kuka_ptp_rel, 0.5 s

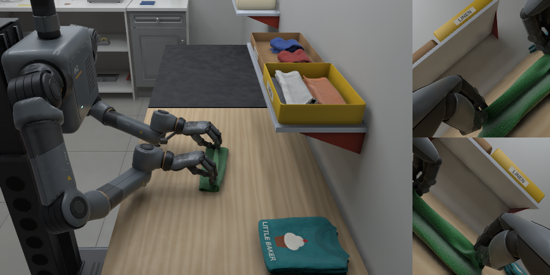R joints 14 41 -68 109 -53 -67 96, 505 -70 44, 64 -6 -77, 77 4 64, 0, tips 17 50 119, 24 55 125, 6 58 126, -13 49 121. L joints -14 21 -31 107 -56 -23 67, 527 118 38, 63 -6 -78, -76 17 -63, 0, tips 18 -44 121, 25 -60 126, 6 -58 125, -13 -51 121. Torso joints 680. Base. Camera 477 -1061 782, 1 86 -51, 100 -1 0

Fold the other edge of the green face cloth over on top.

R: PTP_REL {A1 0.10, A2 0.17, A3 0.28, A4 -0.11, A5 0.09, A6 0.39, A7 0.30}
L: PTP_REL {A1 0.03, A2 0.02, A3 -0.09, A4 0.07, A5 0.09, A6 -0.13, A7 -0.08}
